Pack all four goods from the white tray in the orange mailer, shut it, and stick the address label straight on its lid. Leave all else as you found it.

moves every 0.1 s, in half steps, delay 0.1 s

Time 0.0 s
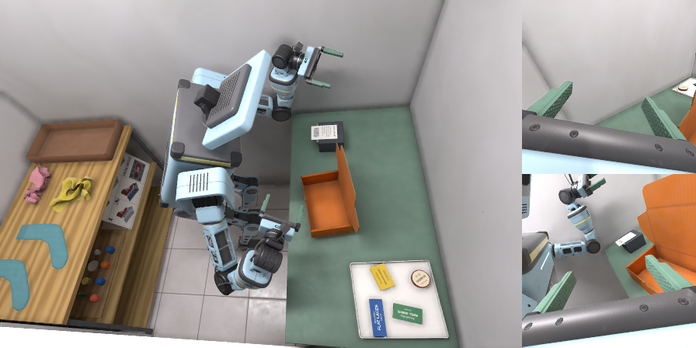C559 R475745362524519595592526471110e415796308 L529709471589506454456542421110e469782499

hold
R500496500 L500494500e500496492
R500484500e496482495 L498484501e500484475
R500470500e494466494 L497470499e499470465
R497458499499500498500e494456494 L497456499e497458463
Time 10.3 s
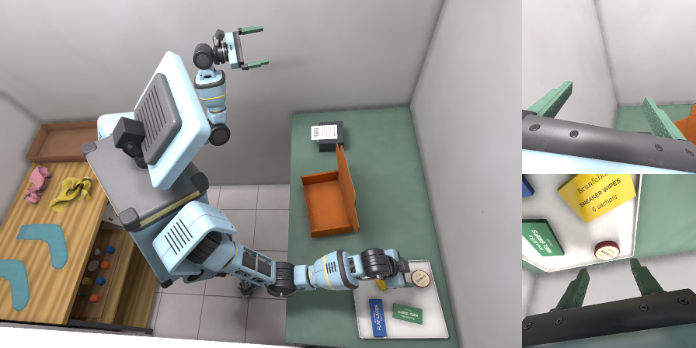C559 R573788306559581501497501600065e468769301 L470674477599507514510543410110e406743444

hold
hold
R499500498
R498500480499504503500
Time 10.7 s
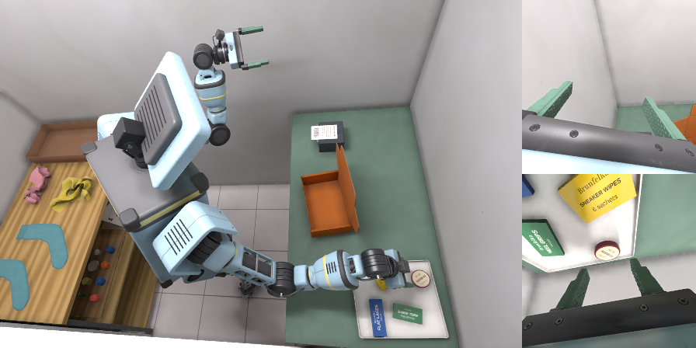C559 R573788306559581501497501600065e468769300 L470674477599507514510543410110e406743444

R495498458499510504500
R493496431504516505500
R490496415506518506500
R488498407506520511500
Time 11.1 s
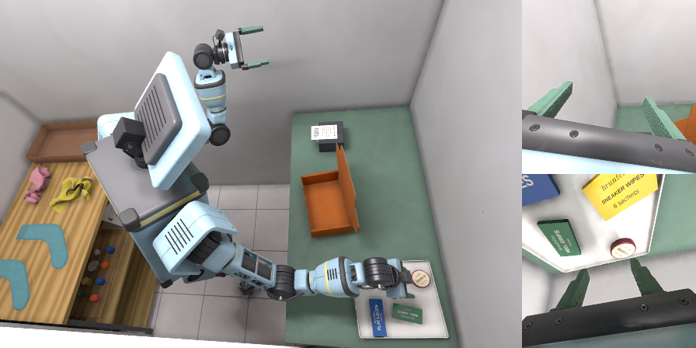C559 R571787290555583496509499600065e468768296 L470674477599507514510543410110e406743444

R488502414504522513500
R491510438500518513500
R494514462497512511500
R496510480498506507500
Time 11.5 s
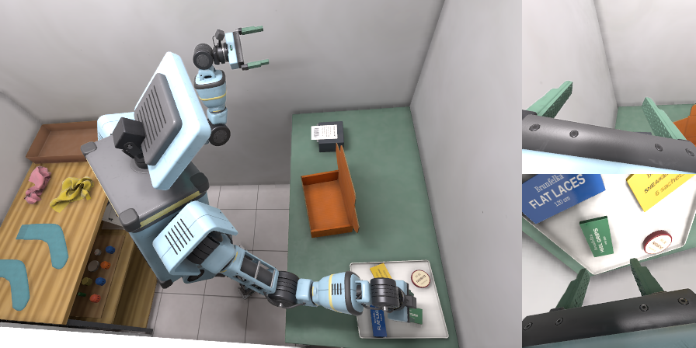C559 R569789279547588491520499598065e470764292 L470674477599507514510543410110e406743444

hold
hold
hold
R503528501498502501497
R504556499498504501496
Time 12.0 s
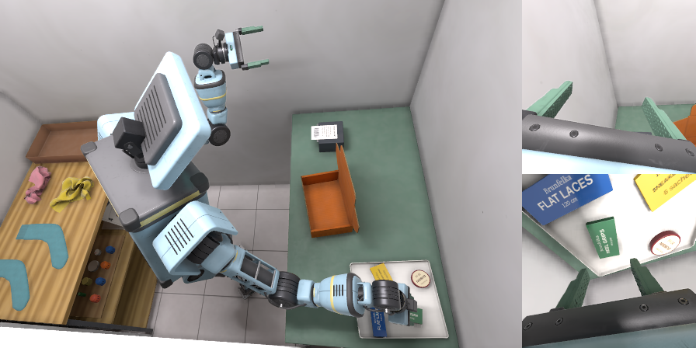C559 R569790278546588490521500598064e470764292 L470674477599507514510543410110e406743444

R502562499501504502500
R500550500
R500530500
R500512500
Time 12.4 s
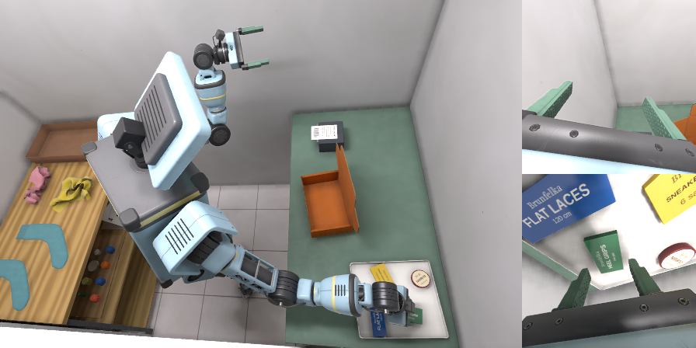C559 R570802278545589489523500597061e469766293 L470674477599507514510543410110e406743444

hold
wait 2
R500502500
R500506500
R500508500
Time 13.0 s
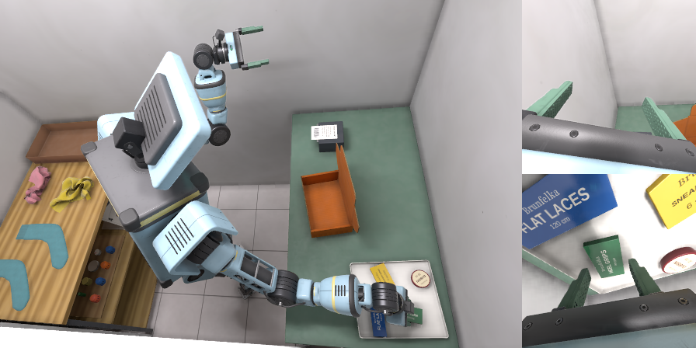C559 R570803278545588489523500597061e469766293 L470674477599507514510543410110e406743444

R498508501499500498500
R498508501
R500508500
R502508499
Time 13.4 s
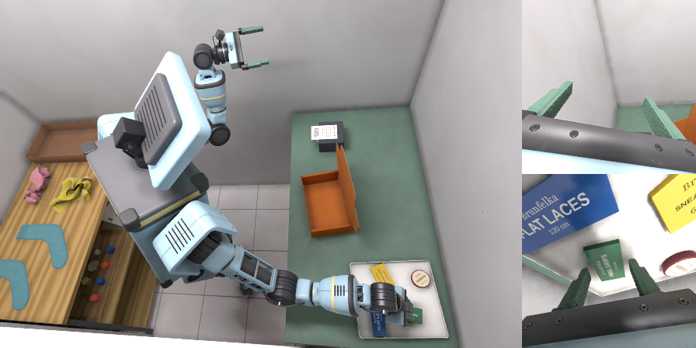C559 R569804278546588489523500597061e468767293 L470674477599507514510543410110e406743444

R500508500
R500508500
R500510500
R500508500
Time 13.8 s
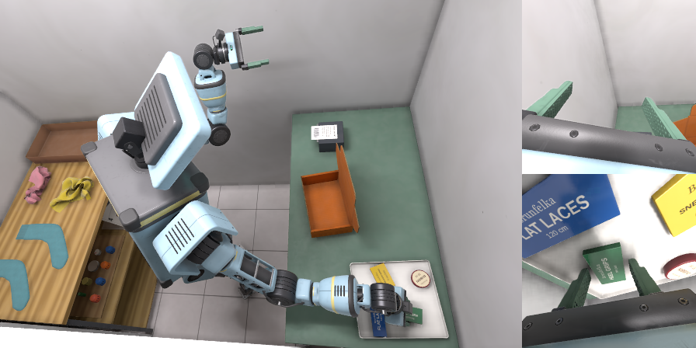C559 R570806278546588489523500597061e468767293 L470674477599507514510543410110e406743444

R500508500
R500510500
R500500500
hold
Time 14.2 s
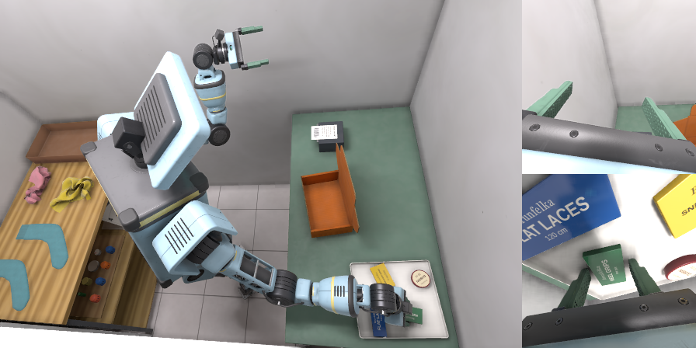C559 R569806278546588489523500597061e468767293 L470674477599507514510543410110e405743444

hold
hold
hold
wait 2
R499500498500500500497
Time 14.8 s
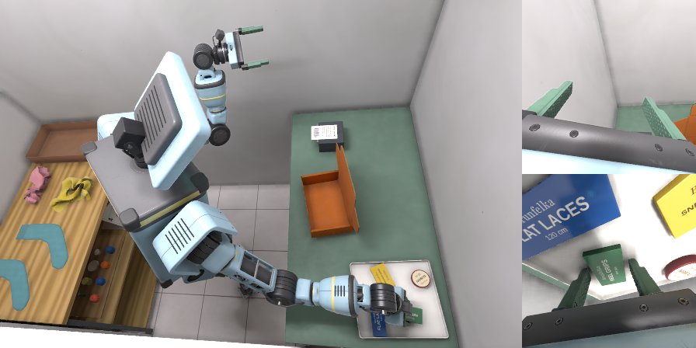C559 R570806278546588489523500597061e468767293 L470674477599507514510543410110e406743444

hold
R499500498500500500497
hold
R500500500500500500497
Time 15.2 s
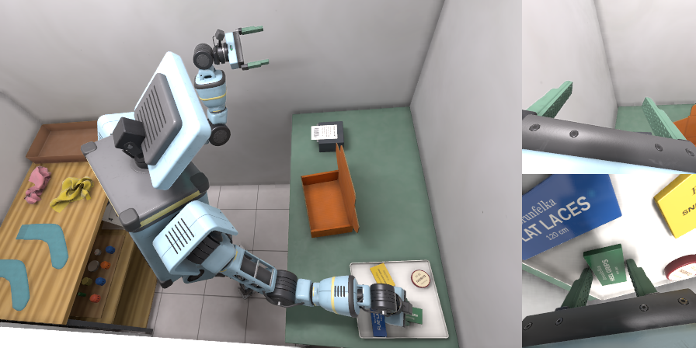C559 R569806277546588489523500597055e468767293 L470674477599507514510543410110e406743444

hold
R500500500500500500497
hold
R500500500500500500497
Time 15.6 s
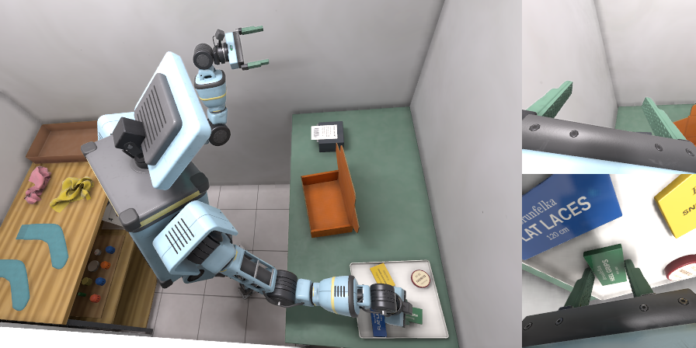C559 R569806277546588489523500597049e468767293 L470674477599507514510543410110e406743444

hold
hold
hold
R497482503 L494506494507504502500e490508509
R490464509 L486512483516508503500e479518519
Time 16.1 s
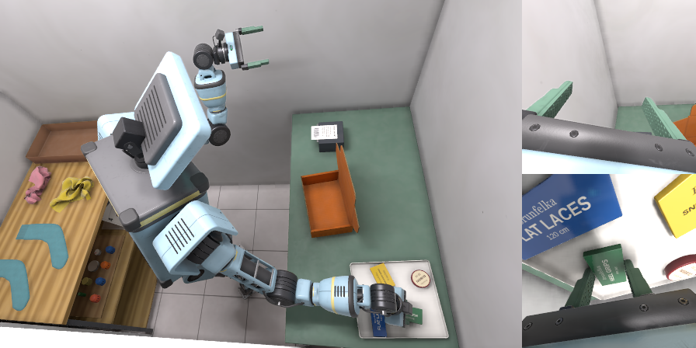C559 R569806277546588489523500597048e468767293 L470674477599507514510543410110e405744445

R472452525502500499500 L478520476522510504500e472526519
R453450544503498497500 L474528470529514506497
R444456555505496496500 L474530470532516507500
R439468559503496497500 L476530470533516504500
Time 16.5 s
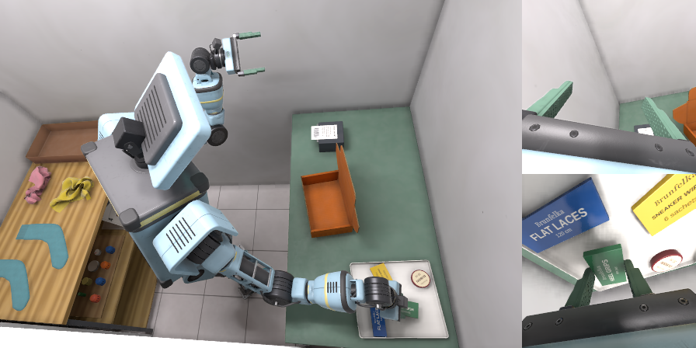C559 R562796284548587491522498598048e462772295 L465679471599508507501560420107e399749449

R436478562503494495500 L480532471533516504500
R434484565501492496500 L483534474532514502496
R436484564501492496500 L486534477532514502500
R437486566501492496500 L490536480534514502497
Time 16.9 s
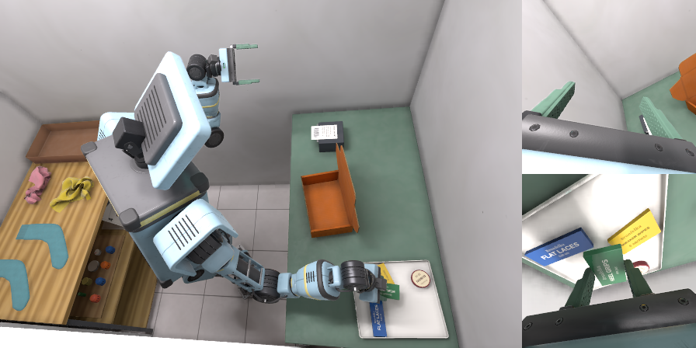C559 R547790299552586495516496599048e450779298 L461687465599511498490579440103e391756451

R437486568499492496500 L493538483534514500500
R437486568497490497500 L497542484534512500497
R442484569497490497500 L501544489533510498500
R445482572497490499500 L506548492535510497496
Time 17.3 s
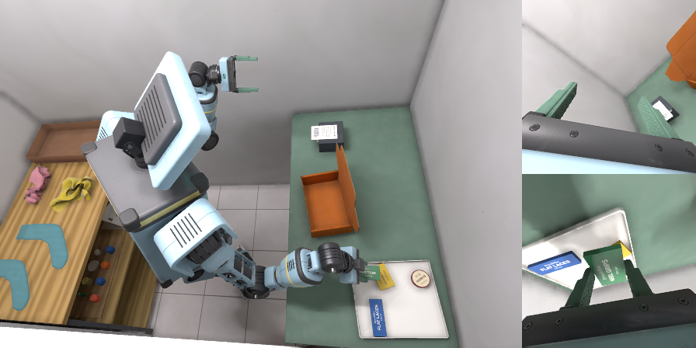C559 R535787312554584496510498599048e440783302 L460695462599512492486591460097e383762452

R452482576497488499500 L511554501535508497500
R457482578497488499500 L515560508535506497496
R463484581496490499500 L520568517535500497500
R468486585496490499500 L522574523537496497496
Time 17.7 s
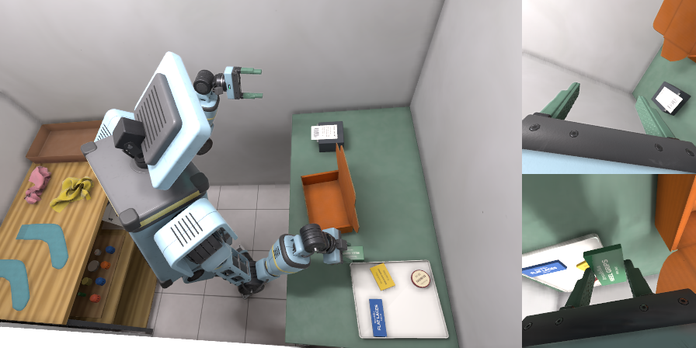C559 R525783329555583499502500600048e437784308 L462707462599512491487598486089e373769451

R475488587496490499500 L517578528535494499500
R479492588496490501500 L514580531535490504497
R482494590499492503500 L508578533533488506500
R483496591499492504500 L504576532533488506500
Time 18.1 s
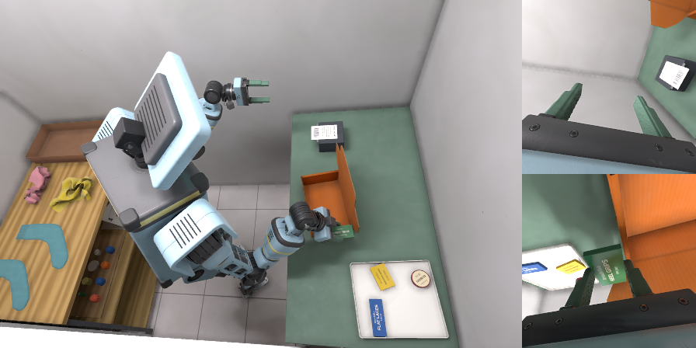C559 R519781348555583500495503600048e438784318 L466724468599514500486598512082e363775449

R485498593499494504500 L496568533532488509500
R487500592499494504500 L489566531531488511500
R489502592502496506500 L481556527531488513500
R487504592502496508500 L477552526532488515497
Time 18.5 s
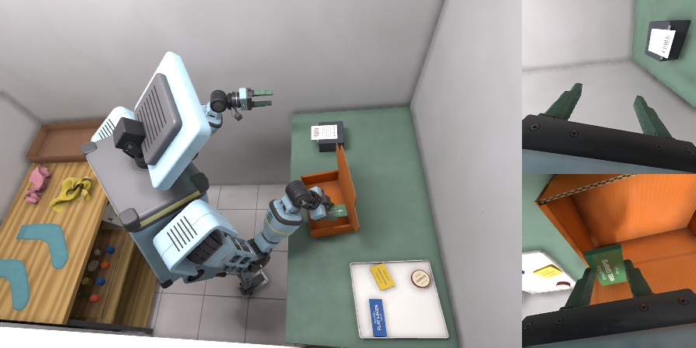C559 R516781368553585502491504599048e441782330 L465739475597519513477592533082e354777448

R489504592502498508500 L474544523532490515500
R490508587504500507500 L469538522530490516500
R491512572504500505500 L463530522530490516500
R495512550503500503500 L458524519529492518500
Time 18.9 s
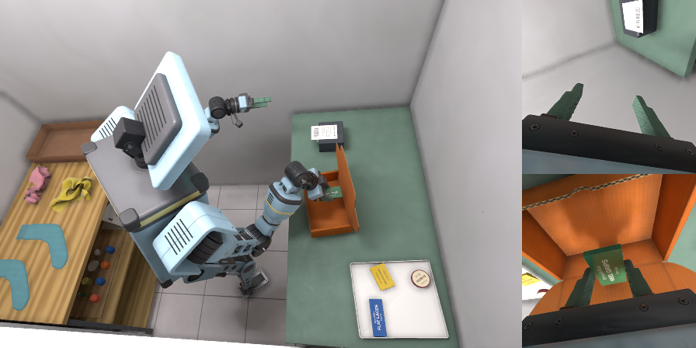C559 R514783388547588504490501599048e441778343 L458749481593526527463576553079e345778448

R498508526 L451518517529492520500
L450510516529492518500
L458504513522492516500
L467502508514494512500
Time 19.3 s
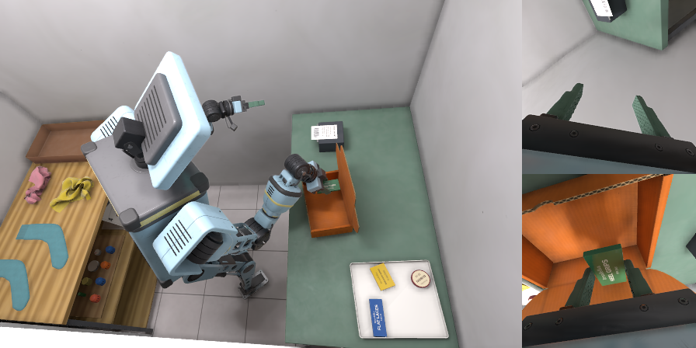C559 R513784392547588505490500599048e441778344 L448751484587531538451560564079e337778450

L483500505508496506500
hold
hold
hold
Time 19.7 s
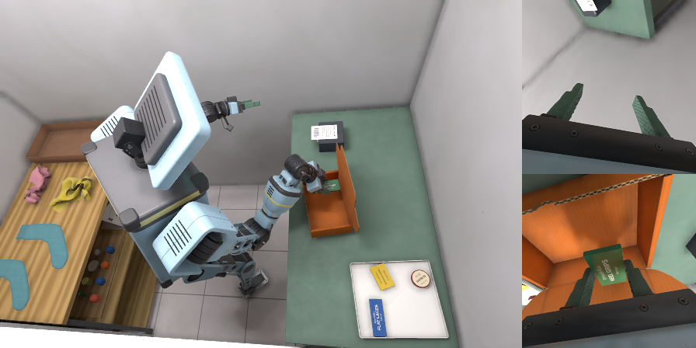C559 R513784392547588505490500599048e441778344 L445751485585533541447554565079e336777450

R492512494
R486528488
R486546488
R489558493
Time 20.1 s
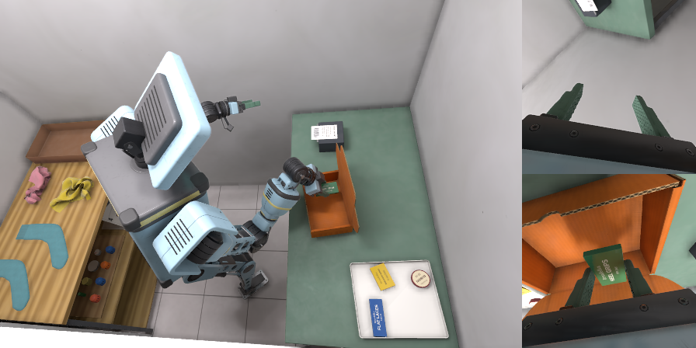C559 R511789390547588505490500599048e437780341 L445751485585533541447555565079e336777450

R495568497498500501500
R497566499 L500500500
R500552500
R500536500
